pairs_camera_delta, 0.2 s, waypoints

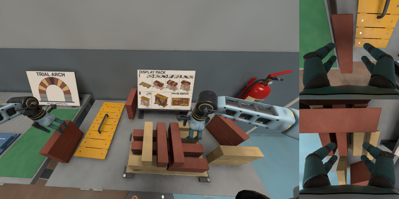R 211 166 525, 0 71 71, 5 -71 71, 62, tips 19 -39 131, 19 39 131, -19 39 131, -19 -39 131. L -552 175 595, 0 70 71, 100 5 -5, 66, tips 19 41 131, 19 -41 131, -19 -41 131, -19 41 131. Base. Camera 779, 0 -71 -71

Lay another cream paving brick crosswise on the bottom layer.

R: position x=-2 y=+0 z=-1 rotation rx=+0.1 ry=+0.0 rz=-0.1 grip=+1 thumb thumb_x=+0 thumb_y=+0 thumb_z=+0 index index_x=+0 index_y=+1 index_z=+0 middle middle_x=+0 middle_y=+1 middle_z=+0 ring ring_x=+0 ring_y=+1 ring_z=+0 | L: position x=-2 y=+1 z=+0 rotation rx=+0.1 ry=+0.1 rz=-0.1 grip=-1 thumb thumb_x=+0 thumb_y=+0 thumb_z=+0 index index_x=+0 index_y=+0 index_z=+0 middle middle_x=+0 middle_y=+0 middle_z=+0 ring ring_x=+0 ring_y=+1 ring_z=+0 | base forward=+0 left=+0 turn_left=+0.0
